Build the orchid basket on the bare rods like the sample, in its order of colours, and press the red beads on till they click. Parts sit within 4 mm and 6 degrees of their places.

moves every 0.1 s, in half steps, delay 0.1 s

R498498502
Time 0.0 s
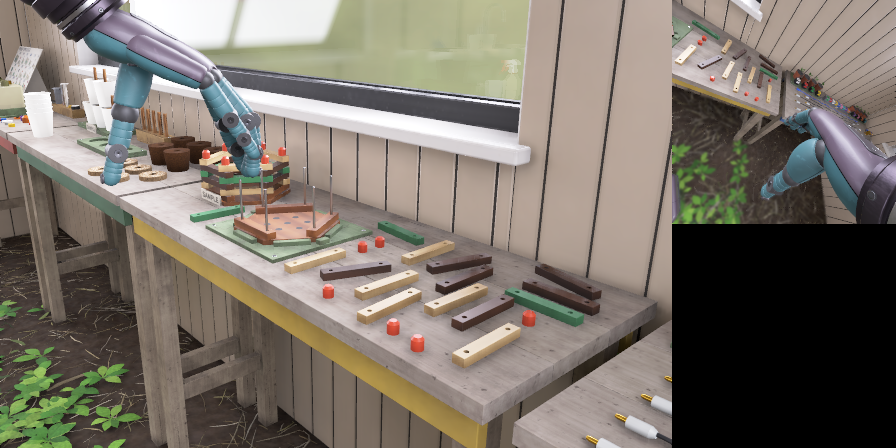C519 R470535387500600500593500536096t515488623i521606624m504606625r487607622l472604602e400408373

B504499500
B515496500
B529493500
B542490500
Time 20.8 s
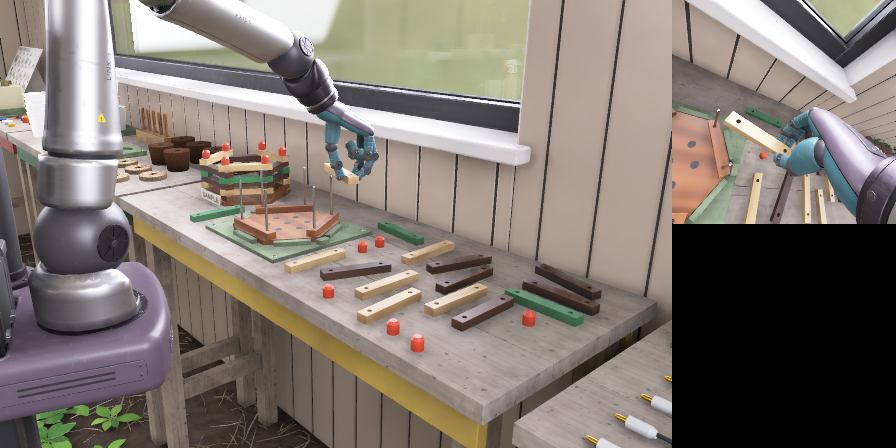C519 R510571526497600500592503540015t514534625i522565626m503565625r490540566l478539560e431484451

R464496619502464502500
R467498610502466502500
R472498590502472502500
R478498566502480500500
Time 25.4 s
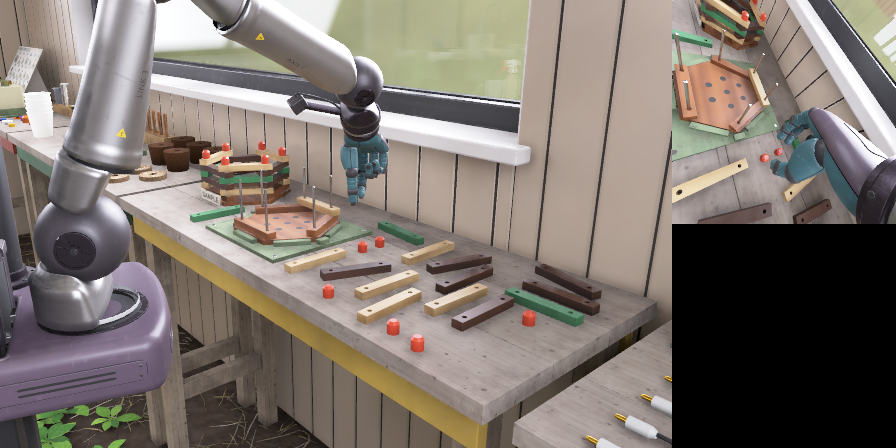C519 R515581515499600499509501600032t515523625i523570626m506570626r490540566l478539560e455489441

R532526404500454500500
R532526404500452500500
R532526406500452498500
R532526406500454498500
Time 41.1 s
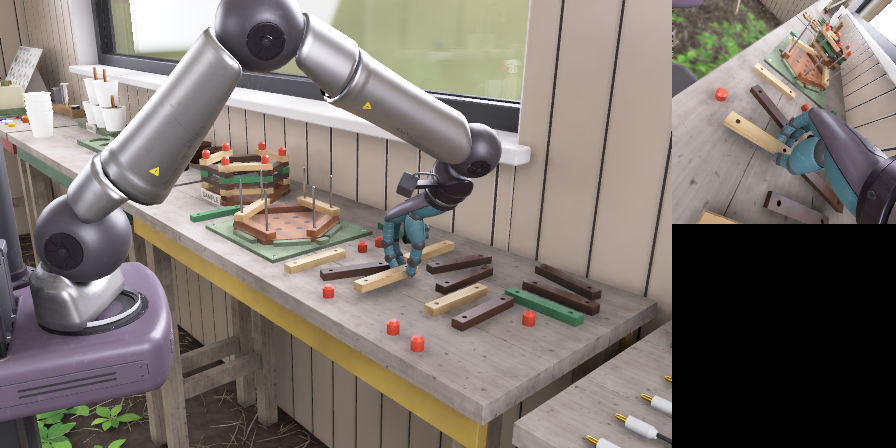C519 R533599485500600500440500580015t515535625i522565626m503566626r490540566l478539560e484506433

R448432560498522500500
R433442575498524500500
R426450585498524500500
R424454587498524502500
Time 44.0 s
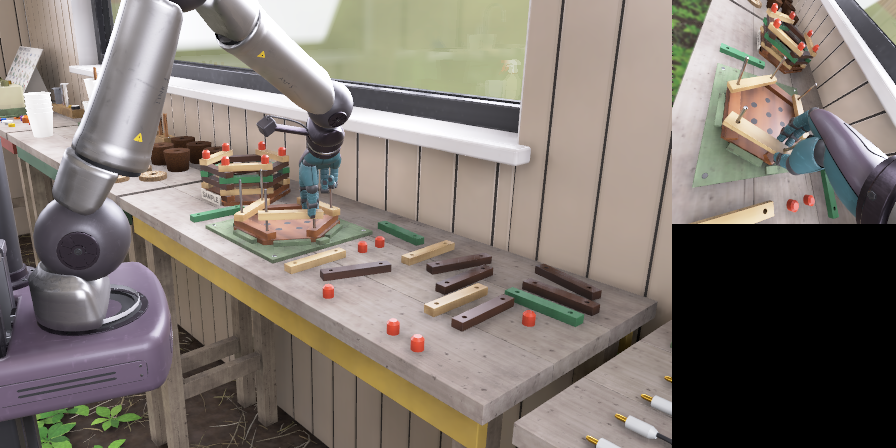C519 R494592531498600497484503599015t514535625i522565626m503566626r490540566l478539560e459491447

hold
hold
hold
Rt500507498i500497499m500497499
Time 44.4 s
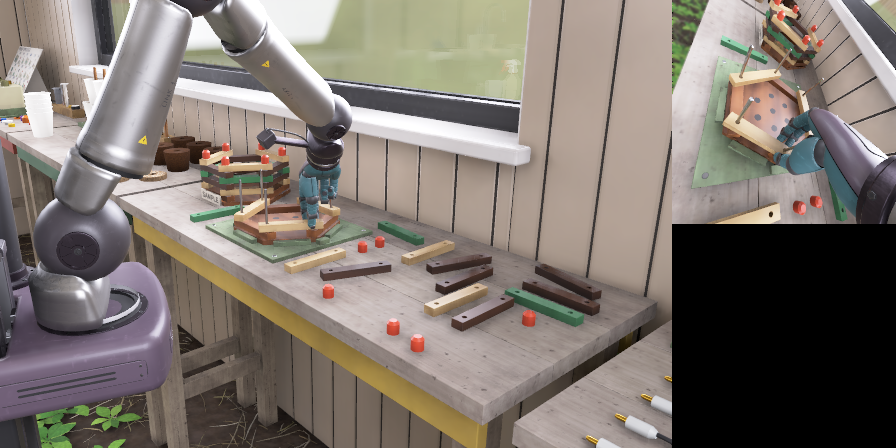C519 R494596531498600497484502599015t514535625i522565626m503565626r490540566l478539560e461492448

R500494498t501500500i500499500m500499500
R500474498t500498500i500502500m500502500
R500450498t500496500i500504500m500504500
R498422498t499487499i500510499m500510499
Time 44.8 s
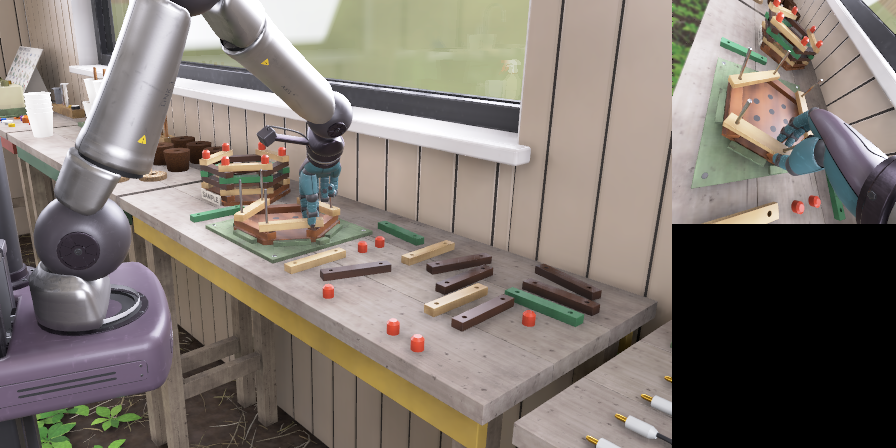C519 R494594531498600497484502599019t515533625i522567626m503567626r490540566l478539560e460491448

R500404496t500488499i501507500m502507499
R503392492500498498500t500493499i501501500m503501499
R513396481500496498500i501497500
R535434454502492500500i501497500m501497500
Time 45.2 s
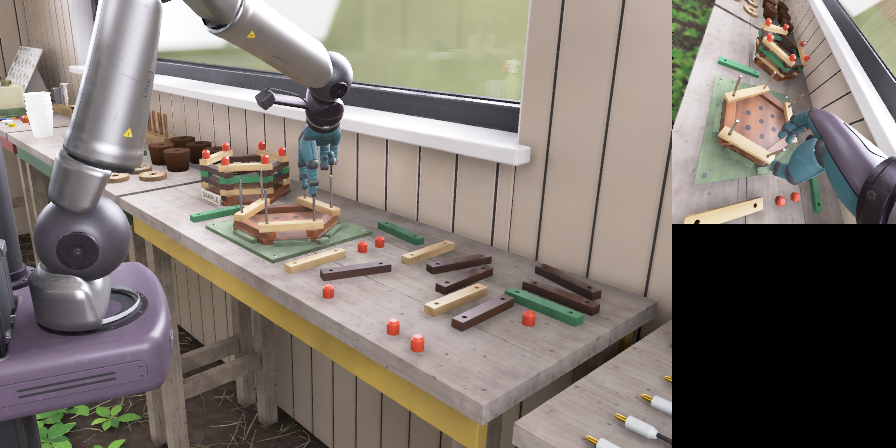C519 R494577530499600497483502599036t515522624i523573626m505573625r490540566l478539560e452488445

R559480428502490500500
R572528411502490500500t500501500
R572556411502490500500
R568572415502490500500m501500500
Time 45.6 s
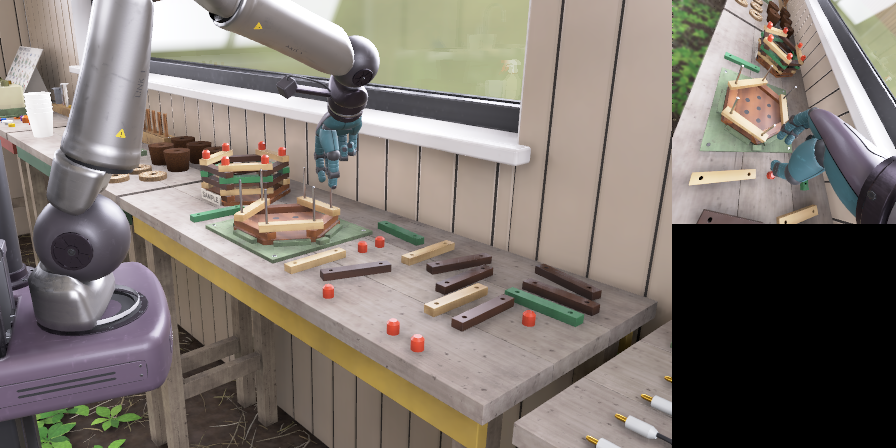C519 R504574519499600498478501598033t515522624i524571626m506571625r490540566l478539560e451487442

R569576417502490498500e561526486
R567576419502490498500
R561570424500492498500
R550558436500494498500
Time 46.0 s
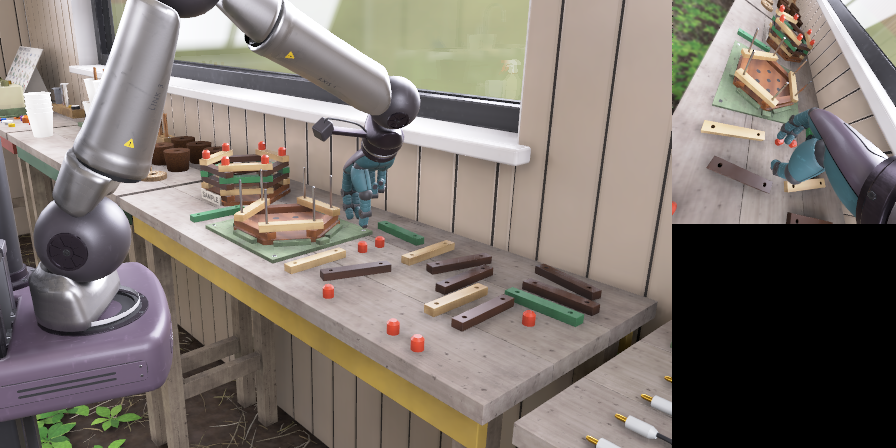C519 R517588504500600500472500596033t515523624i524571626m507571625r490540566l478539560e462492439

R537542453500494498500
R520524473
R507510487500498500500
hold
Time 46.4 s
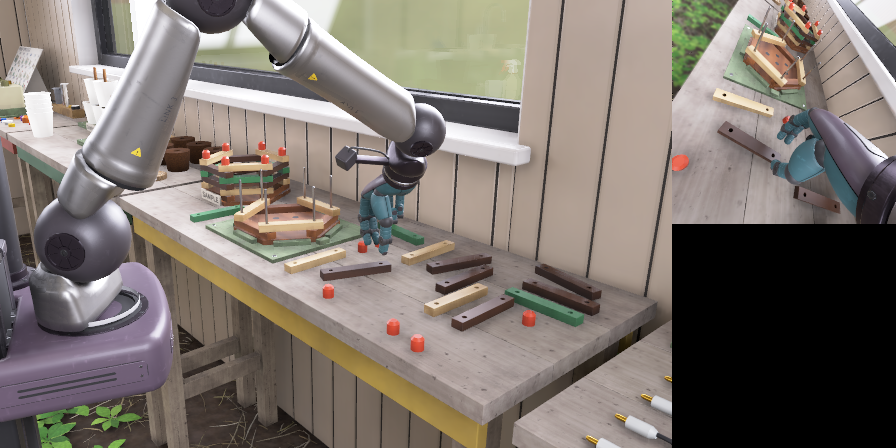C519 R523595497500600500469500595033t515523624i524571626m507571625r490540566l478539560e470496436

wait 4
R498498502
hold
hold
hold
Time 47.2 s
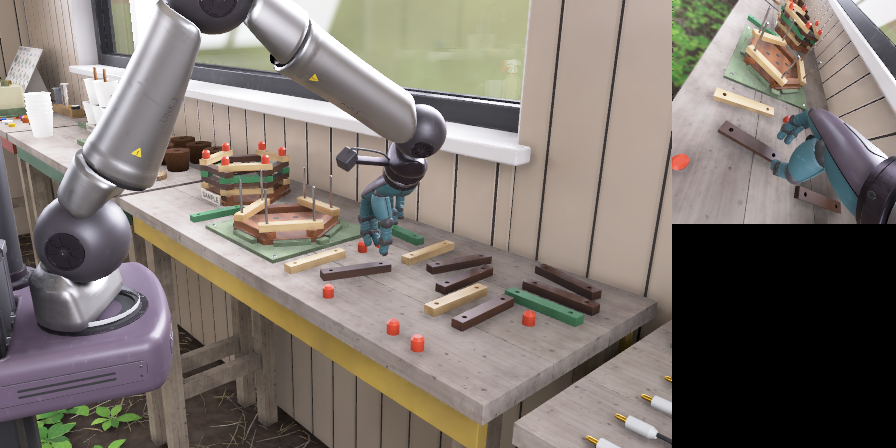C519 R523595497500600500469500595033t515523624i524571626m507571625r490540566l478539560e470496436

R498516498
R498536498
R498548498
R498546498
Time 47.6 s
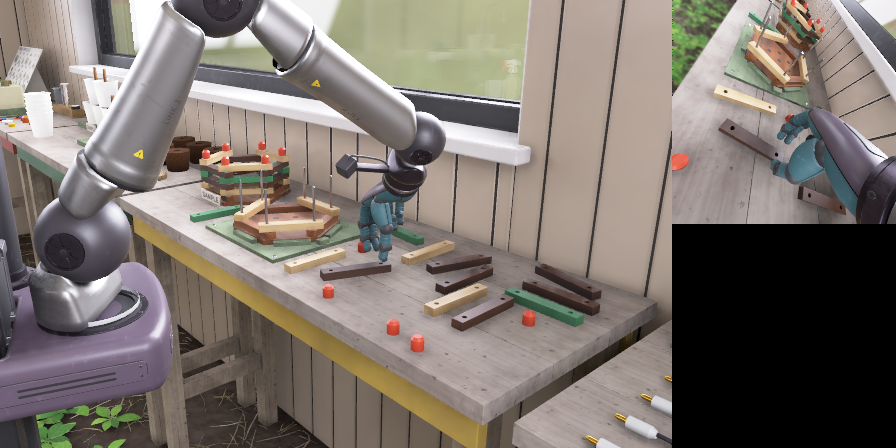C519 R523599497500600500469500595033t515523624i524571626m507571625r490540566l478539560e472497436

R498530498
hold
hold
hold
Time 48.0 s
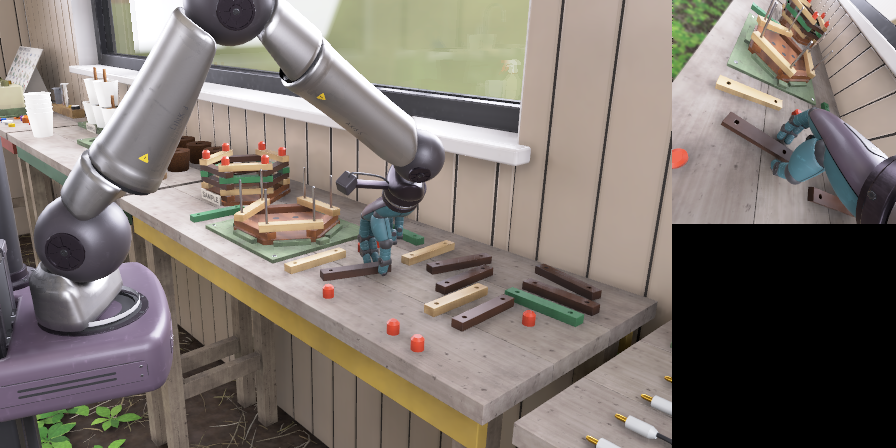C519 R523604497500600500469500595033t515523624i524571626m507571625r490540566l478539560e475499436

Rt501507500i498496500m498496501
Rt501509500i499494500m498495500
Rt501510500i499494499m498494499
Rt501510499i500493498m499494498
Rt501511498i499493498m499494498
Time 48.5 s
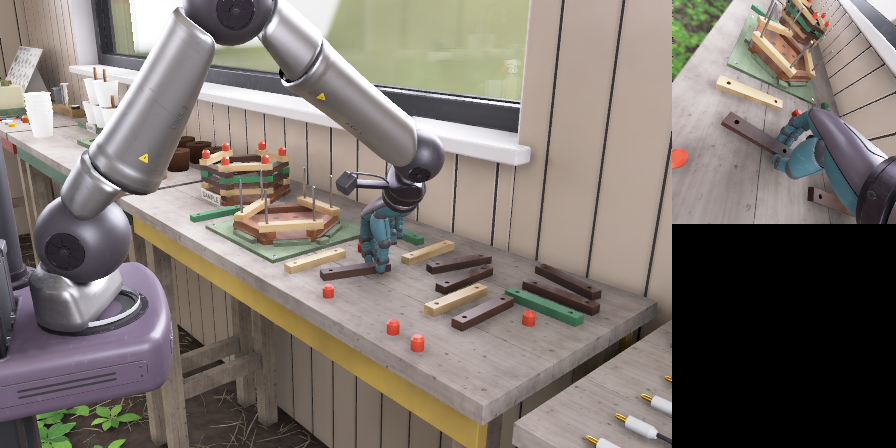C519 R523604497500600500469500595018t516532624i522565625m504566625r490540566l478539560e475499436

Rt501513497m499494499
Rt500514496m499494498
Rm500494498
Rt499514496
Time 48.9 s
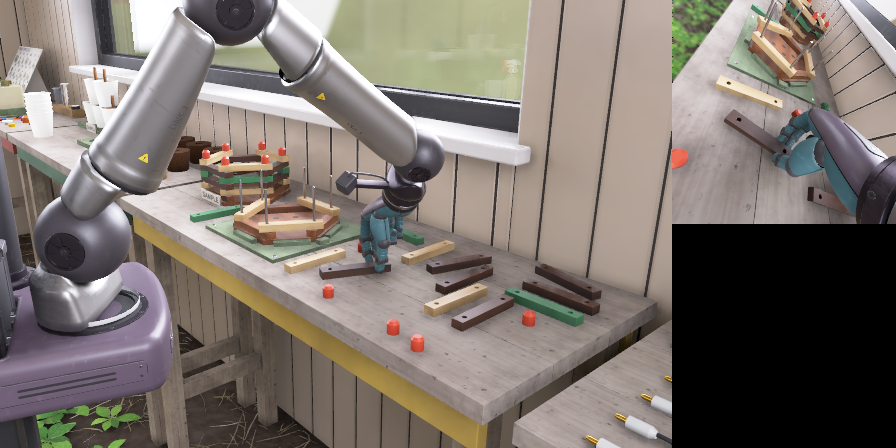C519 R523604497500600500469500595015t516534625i522564625m503564625r490540566l478539560e475499436

hold
Rt499514496
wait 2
R500478500
R498454502
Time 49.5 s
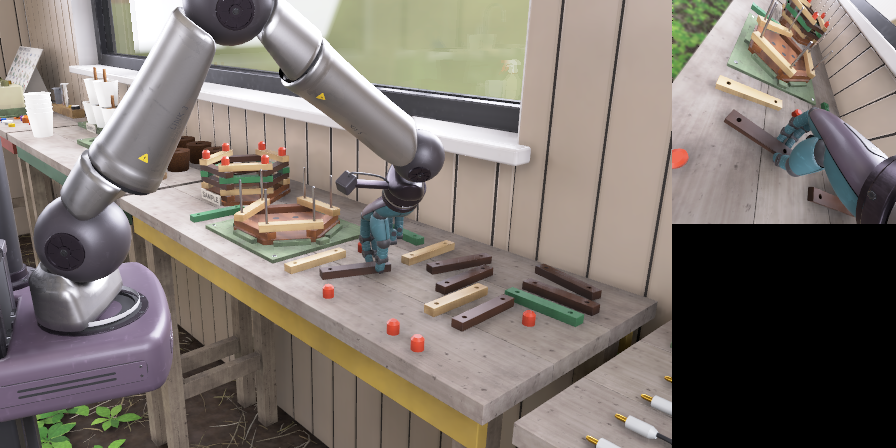C519 R523603497500600500469500595015t515534625i522565625m503564625r490540566l478539560e474499436

R491428515500502500500
R482414531500504500500
R472410556500506500500
R463412575498506500500
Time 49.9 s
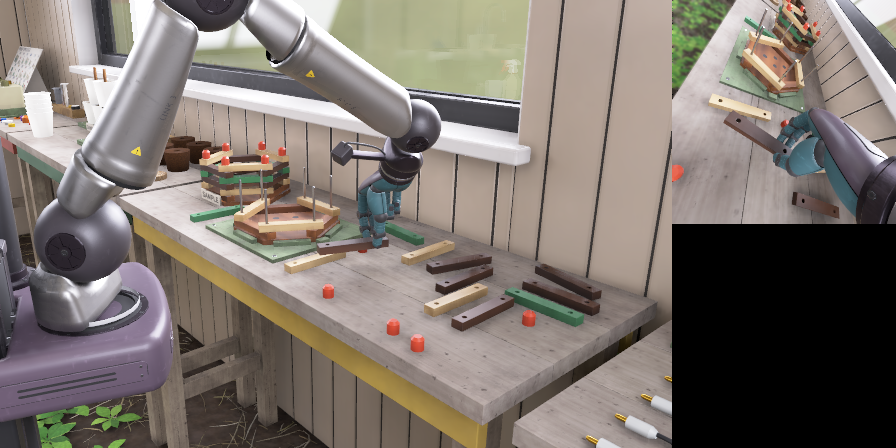C519 R521592500500600500470500596015t515534625i522565625m503564625r490540566l478539560e469495436

R458420585498506502500
R454426591
R452434595500504502500
R451444600500506500500
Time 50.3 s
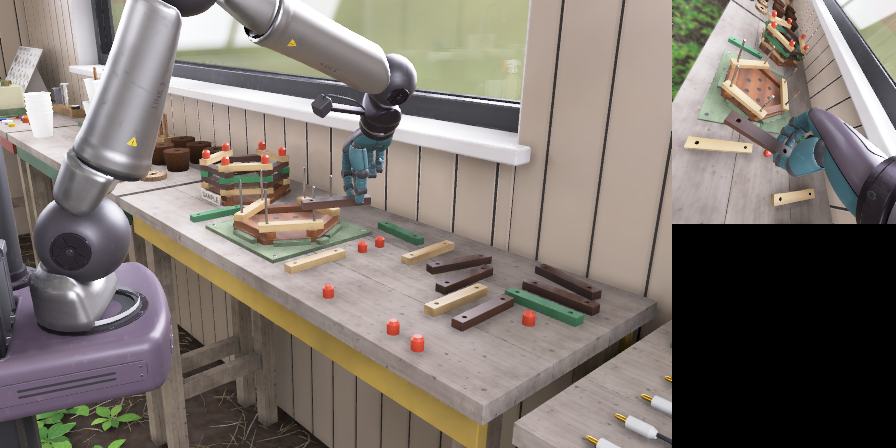C519 R514578516499600498473501596015t515534625i522565625m503564625r490540566l478539560e461491441

R449458604500506500500
R445472608500506500500
R445484610500506500500
R445492610500506502500
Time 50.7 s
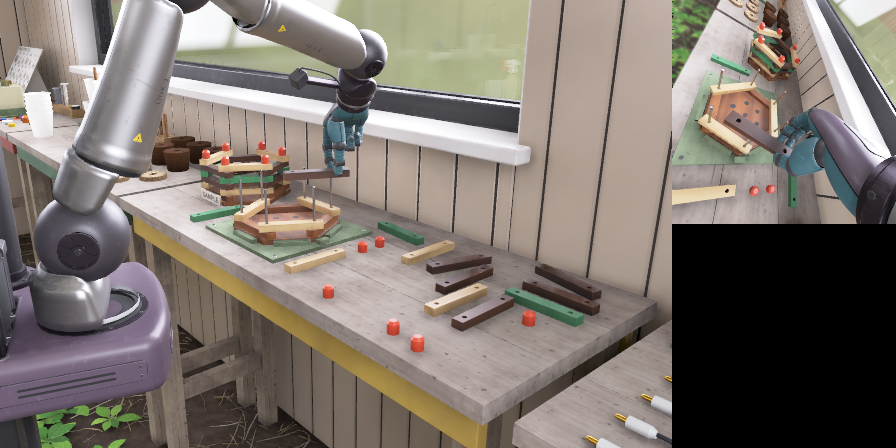C519 R505571535499600498477502597015t515534625i522565625m503564625r490540566l478539560e459491447

R445496610
R445498610500504500500
R445498608498504500500
R451498600500506500500
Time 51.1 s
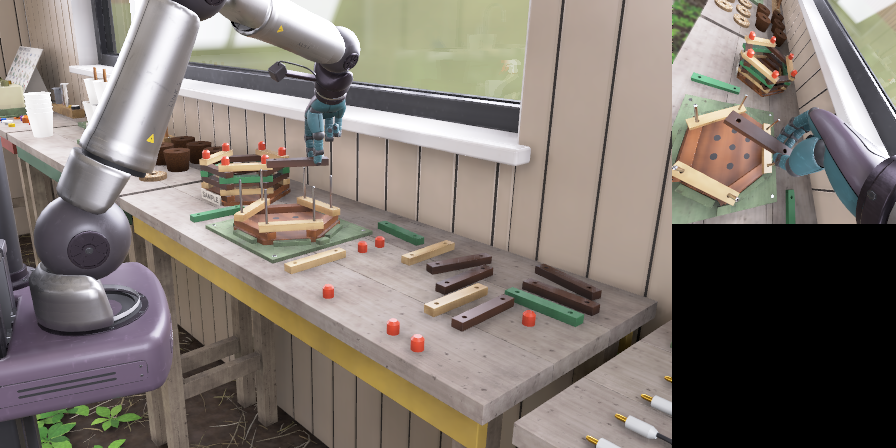C519 R495570555498600497480503598015t515534625i522565625m503564625r490540566l478539560e460493457

R459498581
R470498558
R482498531500502500500
hold
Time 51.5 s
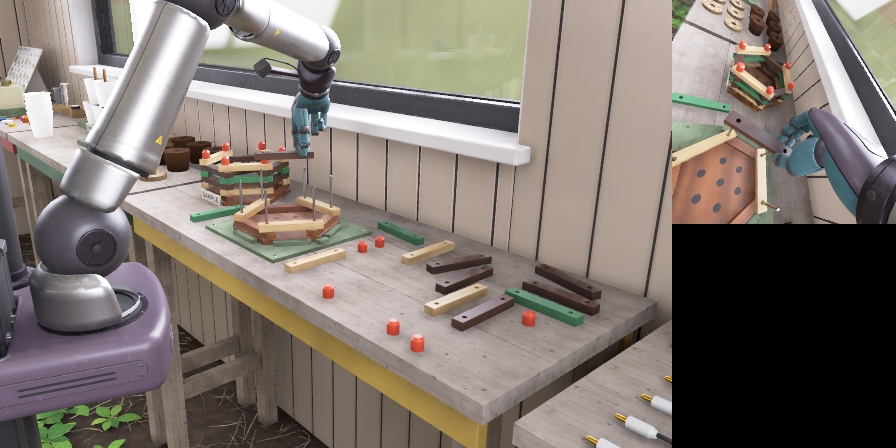C519 R488570570498600497482503598015t515534625i522565625m503564625r490540566l478539560e461496467

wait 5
R500496496
hold
hold
hold
R498512498498498500500
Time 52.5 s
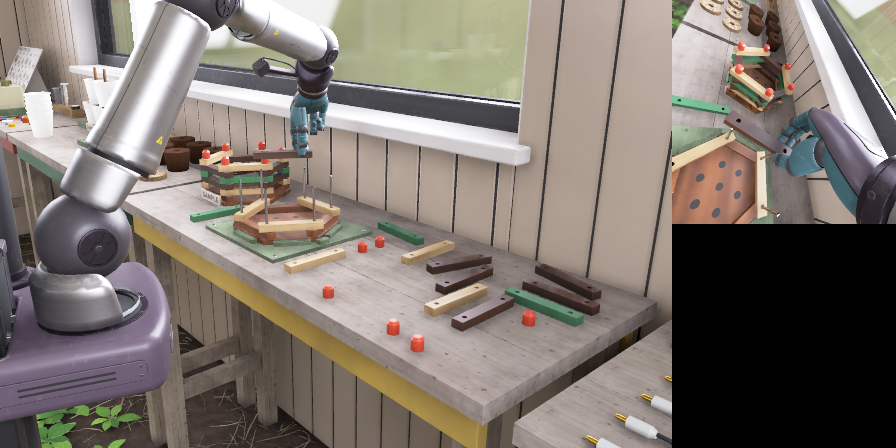C519 R488570570498600496483503598015t515534625i522565625m503564625r490540566l478539560e461496467

R498524498496496500500
R498532498
R498532498
R498534496
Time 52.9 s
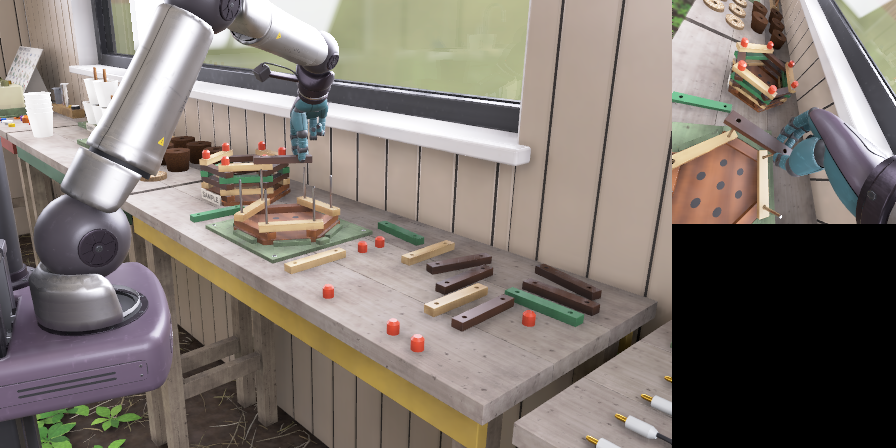C519 R488574570498600494481505598015t515534625i522565625m503564625r490540566l478539560e462498469

R498540496
R498554498
R500568498
R500568498
